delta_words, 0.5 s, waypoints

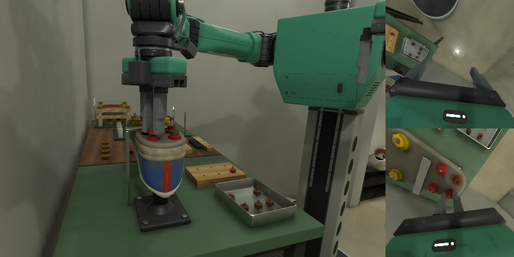R -69 92 428, 0 100 -1, 85 0 -53, 16. L 348 -9 399, 0 100 0, 69 0 -72, 110. Camera 286, 1 21 98, 100 -4 0

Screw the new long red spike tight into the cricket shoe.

R right 0 cw 25 close 16 L right 0
